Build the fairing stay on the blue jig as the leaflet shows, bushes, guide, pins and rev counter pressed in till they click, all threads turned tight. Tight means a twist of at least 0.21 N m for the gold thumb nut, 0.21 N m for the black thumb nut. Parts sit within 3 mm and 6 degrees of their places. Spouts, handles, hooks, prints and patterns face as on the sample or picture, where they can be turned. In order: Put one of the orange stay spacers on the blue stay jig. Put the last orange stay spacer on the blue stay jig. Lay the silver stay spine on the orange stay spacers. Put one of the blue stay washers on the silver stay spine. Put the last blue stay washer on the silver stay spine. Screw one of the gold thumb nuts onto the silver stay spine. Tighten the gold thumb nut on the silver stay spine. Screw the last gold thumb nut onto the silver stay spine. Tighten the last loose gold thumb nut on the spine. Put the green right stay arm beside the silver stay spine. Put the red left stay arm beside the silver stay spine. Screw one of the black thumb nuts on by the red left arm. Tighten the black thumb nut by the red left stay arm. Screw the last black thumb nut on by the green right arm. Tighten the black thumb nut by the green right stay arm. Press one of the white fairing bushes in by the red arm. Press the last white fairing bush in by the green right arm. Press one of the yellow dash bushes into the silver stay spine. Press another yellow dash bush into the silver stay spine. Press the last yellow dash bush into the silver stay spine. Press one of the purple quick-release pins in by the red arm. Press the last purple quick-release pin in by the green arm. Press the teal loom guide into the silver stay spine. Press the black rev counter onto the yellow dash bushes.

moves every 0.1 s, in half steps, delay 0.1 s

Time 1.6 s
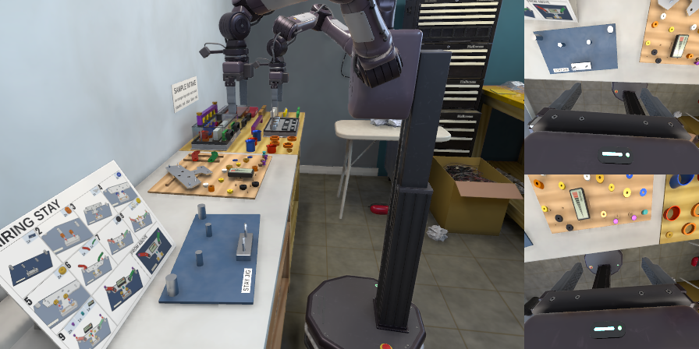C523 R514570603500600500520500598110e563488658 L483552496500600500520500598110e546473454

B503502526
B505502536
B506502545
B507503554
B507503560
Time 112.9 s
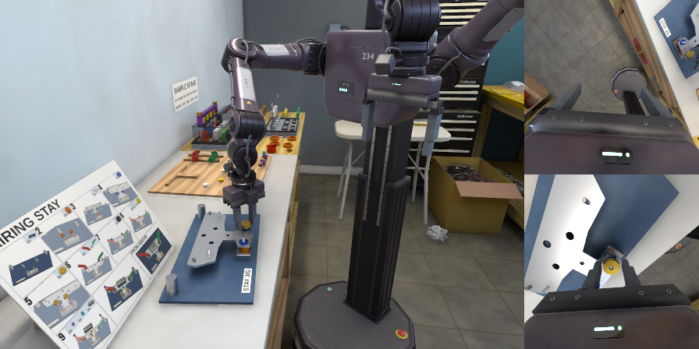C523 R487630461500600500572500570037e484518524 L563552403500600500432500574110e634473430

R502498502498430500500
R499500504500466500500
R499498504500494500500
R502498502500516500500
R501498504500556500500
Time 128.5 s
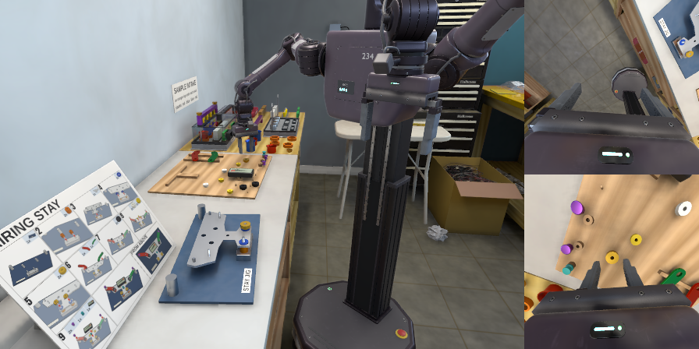C523 R479632630501600499409500458042e536516641 L563552404500600500432500574110e633473430

hold
hold
hold
R504498499
R505498497
R505498497
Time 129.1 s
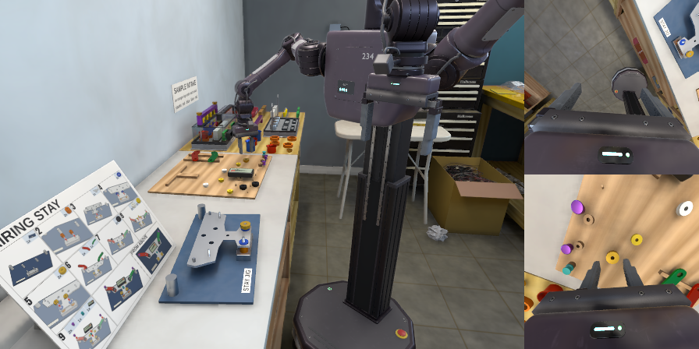C523 R479632630501600499409500458042e536516641 L563552404500600500432500574110e633473430

hold
hold
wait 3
R500514500
R498530502
R498538502502500502500
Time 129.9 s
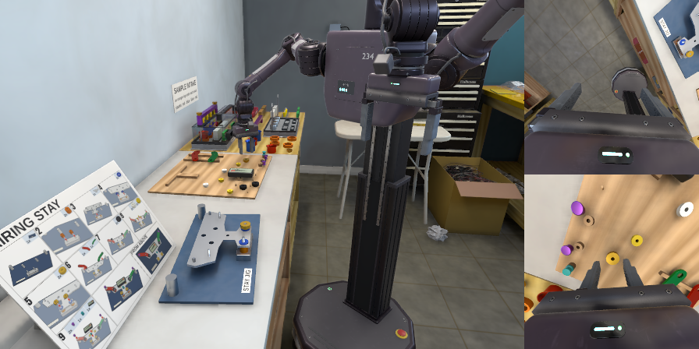C523 R479633629501600499409500458042e535517641 L563552404500600500432500574110e633473430

R500538500
R502528500
R502518500
hold
hold
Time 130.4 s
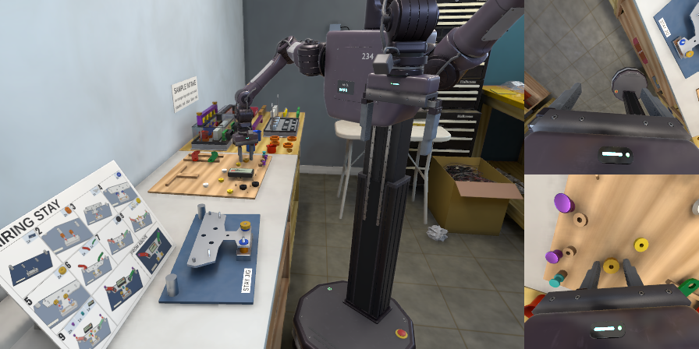C523 R478642630500600500409500458042e530520641 L563552404500600500432500574110e633473430

hold
R502498500500500500460
R502500500500500500460
R502500500500500500460
R502498498
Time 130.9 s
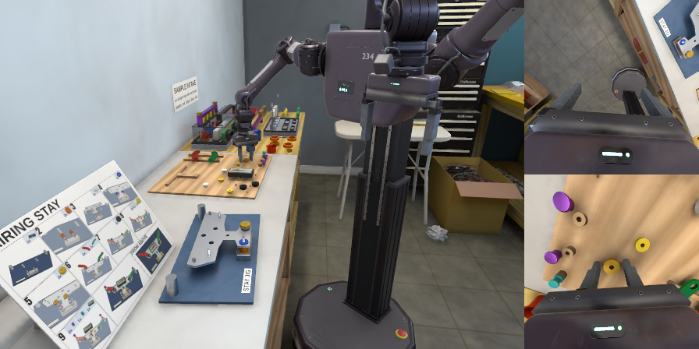C523 R478643630500600500409500459042e530520640 L563552404500600500432500574110e633473430

R502498498500500500464
hold
hold
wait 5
R502482500
R503464496e522492504
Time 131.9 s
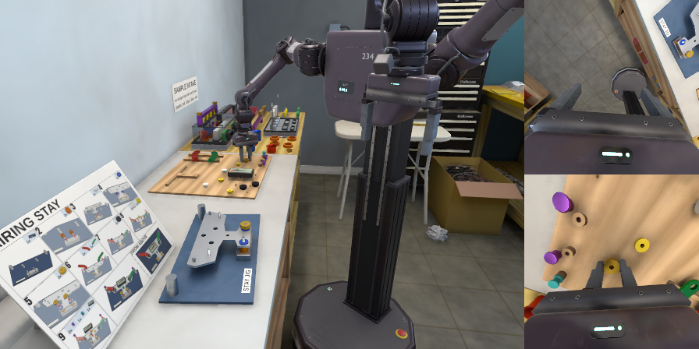C523 R478642630500600500409500459028e530520640 L563552404500600500432500574110e633473430

R505446481500492500500
R504440456500484500500
R502456429500476500500
R500480407500468500500e474500495
R500492396500464500500e459508493
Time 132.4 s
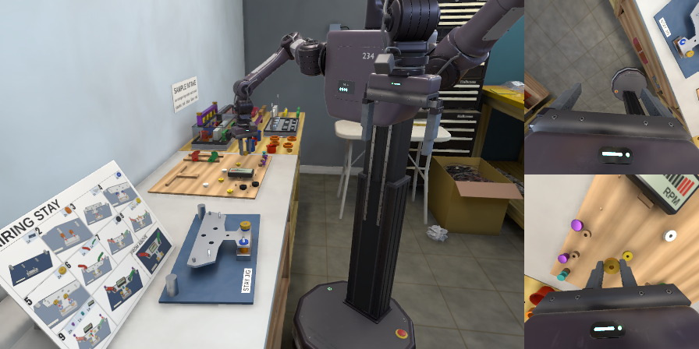C523 R478630618499600500416500446028e534516641 L563552404500600500432500574110e633473430

R500492396500464500500e455510492
R502490397498464500500e444512486
R502490397498464500500e434516480
R504492397500464500500e429518475
R502490397500464500500e422520468
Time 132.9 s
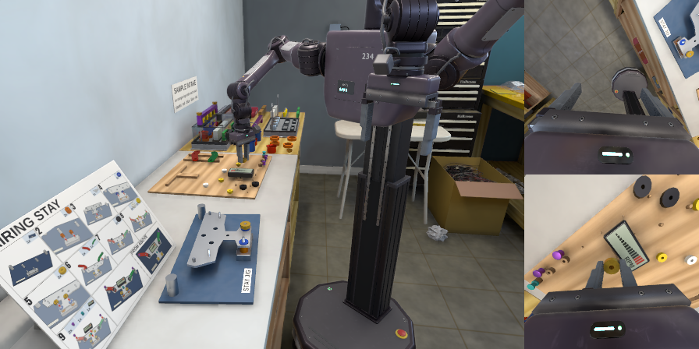C523 R478628589500600500440500420028e520518638 L563552404500600500432500574110e633473430

R504490397500464500500e420520461
R502490397500464500500e417522453
R504492397500464500500
R506492397500464500500
R508490398498464500500
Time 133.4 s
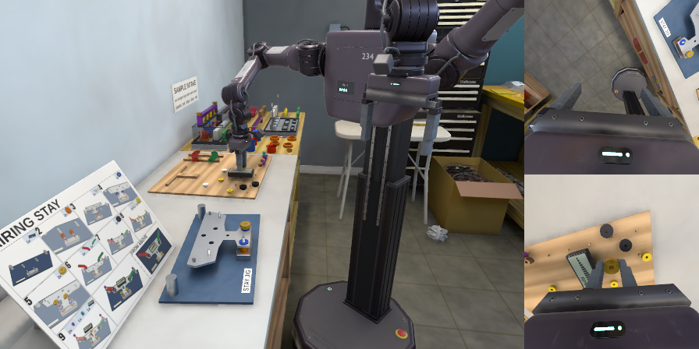C523 R478626560500600500471500404028e499524626 L563552404500600500432500574110e633473430

R508490398498464500500
R510490398500464500500
R510490398500464502500
R508490398500464502500
R508490398500464500500
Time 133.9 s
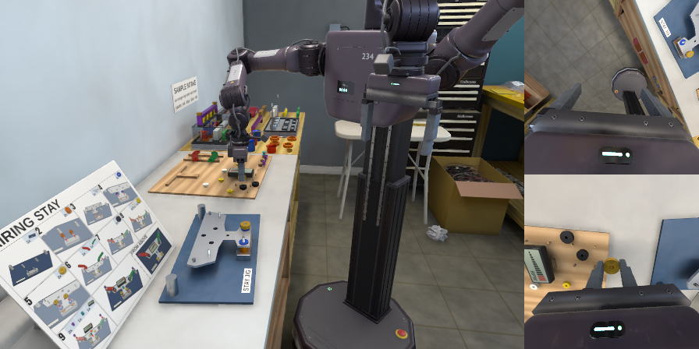C523 R480624532500600500505500400028e479528603 L563552404500600500432500574110e633473430

R510490398500464500500e463498392
R510490398498464500500e473496390
R510490398498464500500e482498395
R510492398498464500500e490484386
R508490400500464502500
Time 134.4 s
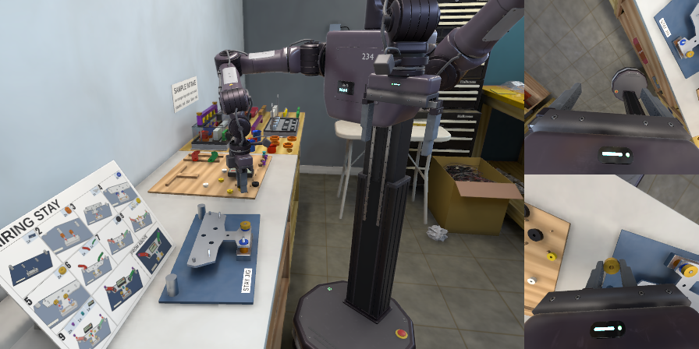C523 R482622503501600500539500408028e470528575 L563552404500600500432500574110e634473430

R506490399500466502500
R510492400500464500500
R510490398498464500500e523482396
R508492398498464500500e531472394
R506494399500464502500
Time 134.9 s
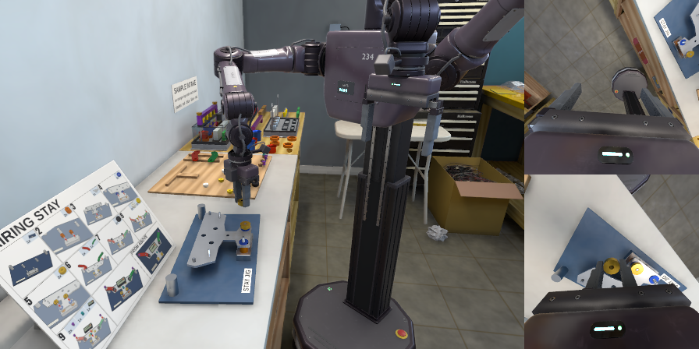C523 R484620475500600500568500426028e473524545 L563552403500600500432500574110e634473430

R507502402500466502500
R509510406498466500500
R507514418498470500500
R503514436498476502500
R502510458498484502500
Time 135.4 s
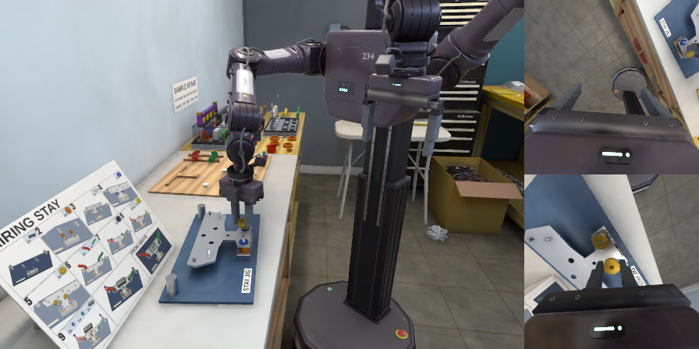C523 R486622449500600500587500451028e487524520 L563552403500600500432500574110e634473430

R502506478498490500500
R501502492
R500500502500500500500
hold
hold
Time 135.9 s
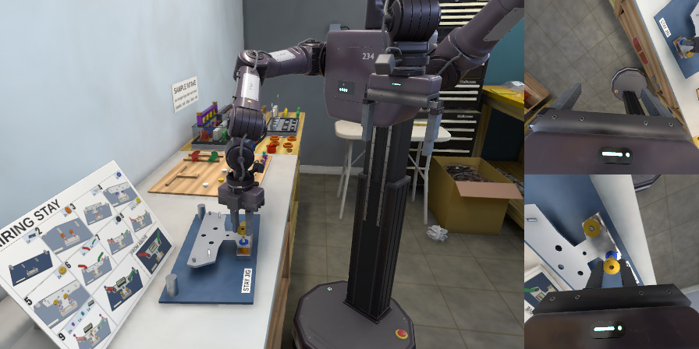C523 R486624444500600500590500457028e493526513 L563552403500600500432500574110e634473430

hold
hold
hold
R499498508
hold
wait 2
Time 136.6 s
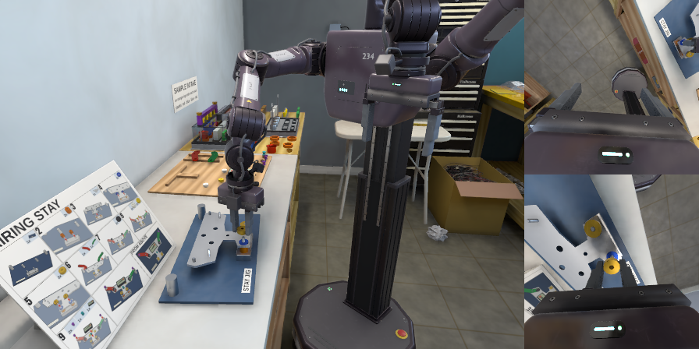C523 R486624444500600500590500456028e492526513 L563552403500600500432500574110e634473430

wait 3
R503500505
R503504507
R503508507
R503510505
R503510505
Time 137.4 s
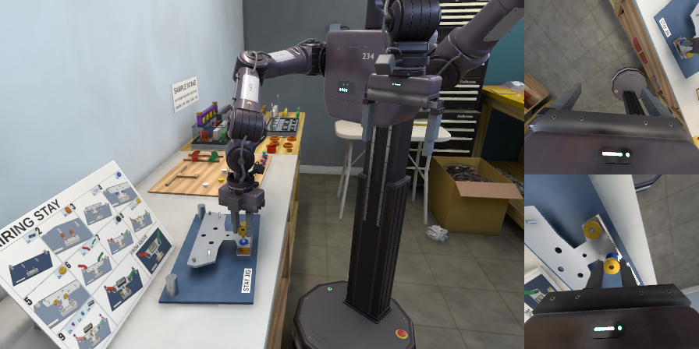C523 R486625444500600500590500456028e492526513 L563552403500600500432500574110e634473430

R501508504
R499508504
R501510504
R501510504
R501508504
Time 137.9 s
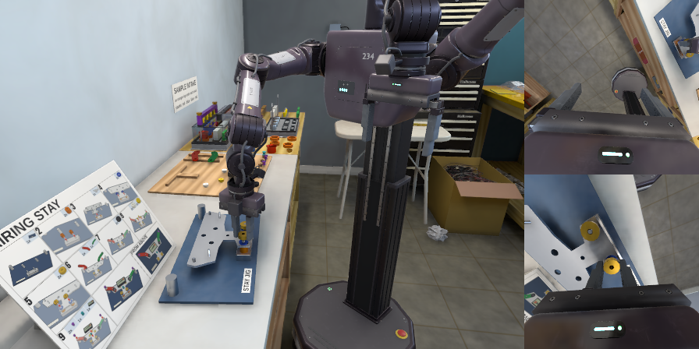C523 R487628444500600500590500456028e493528513 L563552403500600500432500574110e634473430

R501506504
hold
hold
hold
R501502504500542500500
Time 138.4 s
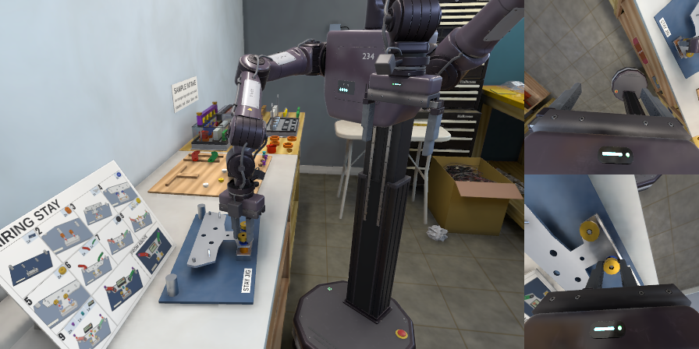C523 R486629444500600500590500456028e494529512 L563552403500600500432500574110e634473430

R501502504500586500500
R501502504500602500500
R501502504500604500500
R501502504500604500500
R501502504500604500500e507514497
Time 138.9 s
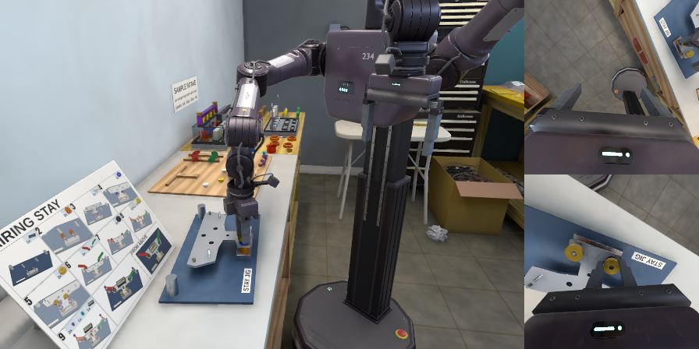C523 R486629444500600500532500405028e493534513 L563552403500600500432500574110e634473430

R501502504500604500500
R501502504500604500500e507504495
R501502504500606500500e507496493
R501502504500604500500
R501502504500604500500e507506495
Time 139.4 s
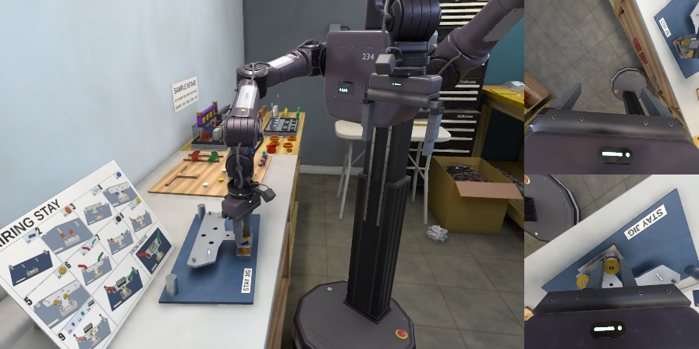C523 R486629444500600500439500421028e493535514 L563552403500600500432500574110e634473430

R501502504500604500500e507500493
R501502504500604500500e507502493
R501502504500604500500e507504495
R502502502500604500500e509504496
R502502502500604500500e509506496
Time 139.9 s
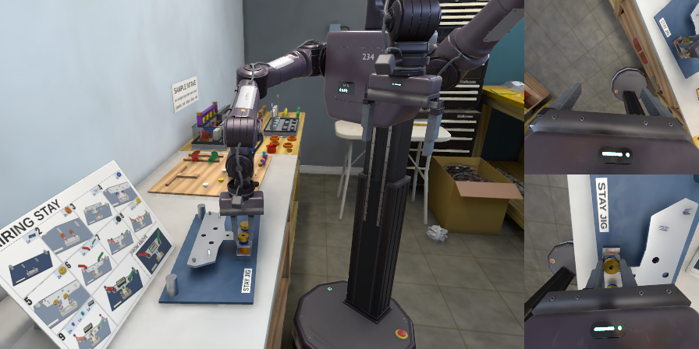C523 R487629444500600500400500506028e493535514 L563552403500600500432500574110e634473430

R501502504500604500500e507504495
R501502504500604500500
R501502504500604502500
R501502504500598502510
R501500504500562500508
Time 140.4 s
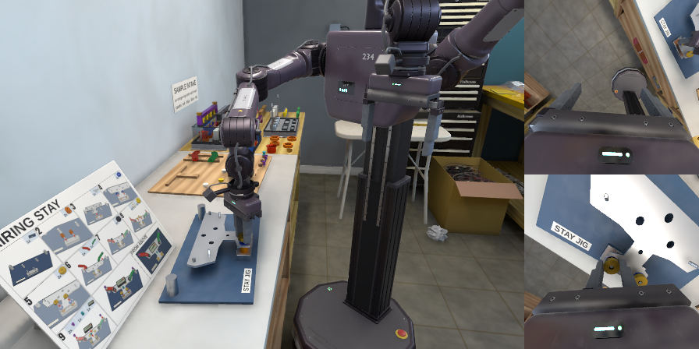C523 R487629444500600500448500586028e493538514 L563552403500600500432500574110e634473430

R501498504500522500500
hold
hold
hold
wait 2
R501498504500454500500e506486491
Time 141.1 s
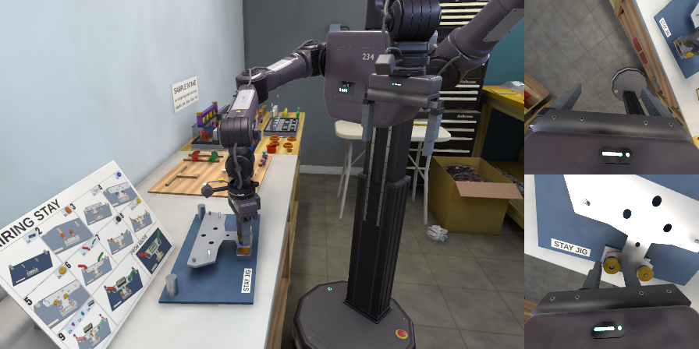C523 R487629444500600500464500593036e493539515 L563552403500600500432500574110e634473430

R501498504500408500500
R501496504500392500500
R501498504500392500500
R499498504500390500500
R499498504500390500500e509476485
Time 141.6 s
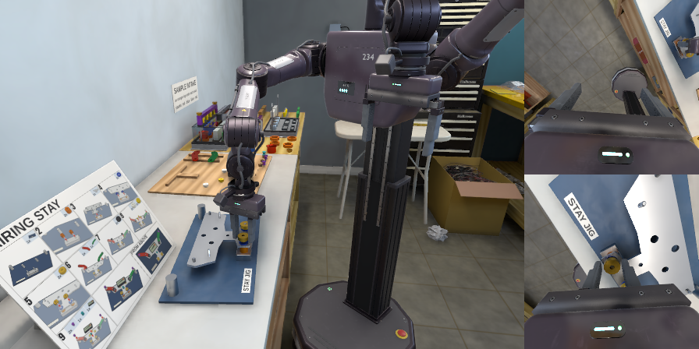C523 R487629444500600500406500534036e493535514 L563552403500600500432500574110e634473430

R501498504500390500500
R501498504500390500500
R501498504500390500500
R501498504500390500500e512476488
R501498504500390500500
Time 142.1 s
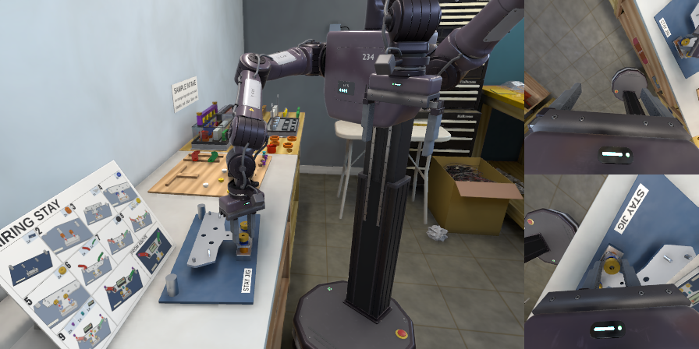C523 R487629444500600500424500436036e494528512 L563552403500600500432500574110e634473430

R499498504500390500500
R501498504500392500500e507498493
R501498504500392500500e503510496
R499500504500390500500e505508495
R499498504500390500500e505504495
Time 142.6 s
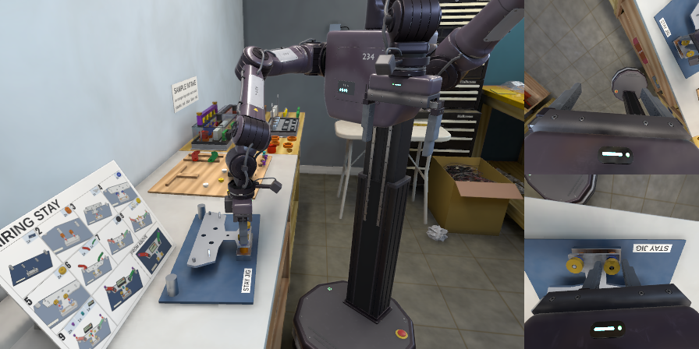C523 R487629444500600500517501401036e495524511 L563552403500600500432500574110e634473430

R501498504500390500500e505506497
R501500504500390498500e507506495
R501498504500390498500e507504495
R502496502498390500500e503500496
R499498504498390500500e503500496
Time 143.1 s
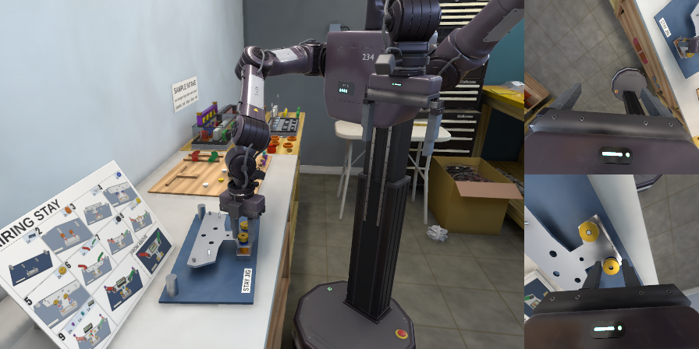C523 R487629444500600500594500466036e495524511 L563552403500600500432500574110e634473430

R499500506500390500500e505510497
R501498504500390500500e505512497
R501498504500390500500e505504493
R501498504500390500500e507500493
R502498502500390500500
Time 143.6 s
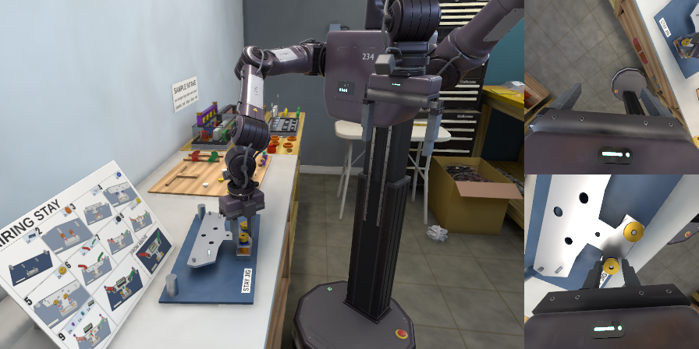C523 R487629444500600500577500564036e495524511 L563552403500600500432500574110e634473430

R501500504500390500500e514490490
R501498504500398500463
R501498504500432500500
R499496504500470500500
R499498504500498500500
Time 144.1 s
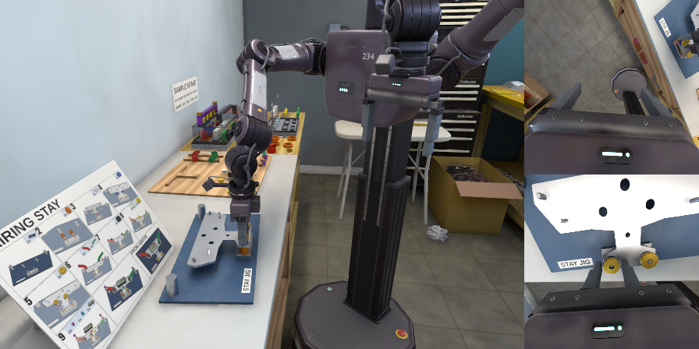C523 R487629444500600500505500600029e497519509 L563552403500600500432500574110e634473430

R499498504500520500500
R499498504500556500500
R499498504500592500500
R499498504498608500500
R501498506498608500500
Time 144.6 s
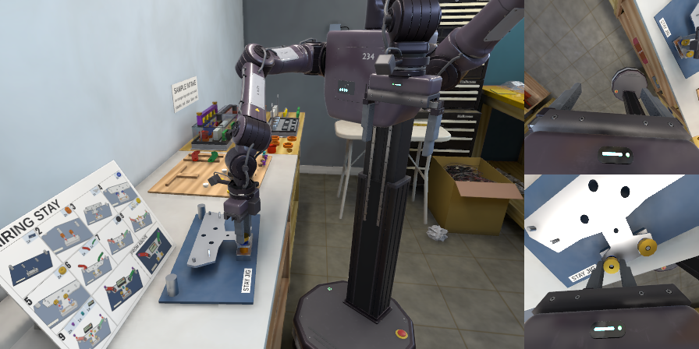C523 R487629444500600500552500586027e496522510 L563552403500600500432500574110e634473430

R501498506500608500500
R501498506500610500500
R501498506500610500500
R501498506500610500500
R503498507500610500500
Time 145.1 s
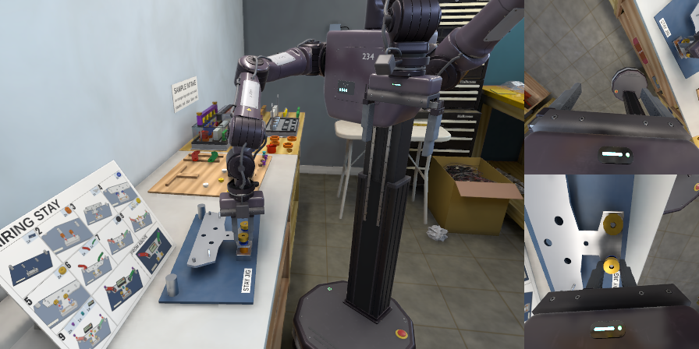C523 R487629444500600500600500499027e493530513 L563552403500600500432500574110e634473430

R503498507500608500500
R503498507500608500500
R503498505500610500500e509512494
R503498505500610500500e510502492
R503498505500608500500e510500492
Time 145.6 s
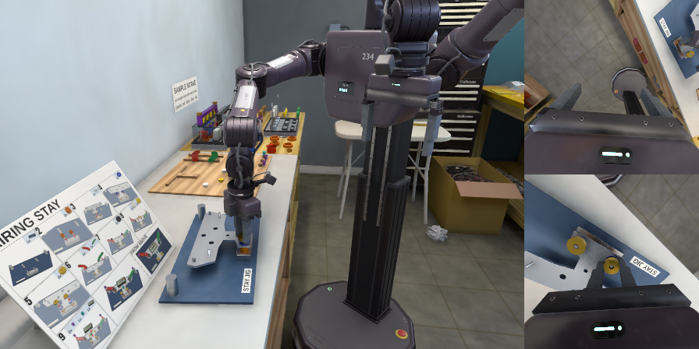C523 R486629444500600500549500413027e493535514 L563552403500600500432500574110e634473430

R503498505500610500500e509504494
R503500505500610500500e509502494
R503500505500610500500e509500494
R503500505500608500500e509502496
R503500505500608500500e507504493
